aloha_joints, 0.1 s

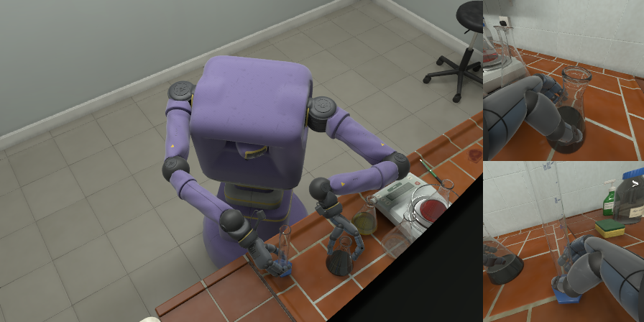R joints 93 -5 -78 55 -100 33 -121, 644 203 43, -20 77 -61, 97 26 2, 21, tips 17 22 105, 26 59 106, 7 59 106. L joints 92 60 -74 120 32 -107 149, 594 374 68, 70 -3 -71, -4 -100 0, 56, tips 17 0 106, 26 -72 107, 7 -72 107. Torso joints 214. Camera 1330 244 1291, -64 -15 -75, -20 98 -3
[1.607, 1.048, -1.285, 2.101, 0.567, -1.861, 2.606, 0.68, 0.017, 0.000, 0.106, 0.026, -0.072, 0.107, 0.007, -0.072, 0.107, 1.629, -0.091, -1.361, 0.955, -1.752, 0.584, -2.107, 0.26, 0.017, 0.022, 0.105, 0.026, 0.059, 0.106, 0.007, 0.059, 0.106, 0.214]

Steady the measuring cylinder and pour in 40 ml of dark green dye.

[1.607, 1.047, -1.285, 2.101, 0.567, -1.861, 2.606, 0.22, 0.019, -0.032, 0.102, 0.026, -0.051, 0.101, 0.007, -0.060, 0.105, 1.656, -0.060, -1.454, 1.019, -1.811, 0.495, -2.018, 0.09, 0.014, 0.025, 0.104, 0.026, 0.056, 0.105, 0.008, 0.058, 0.106, 0.214]
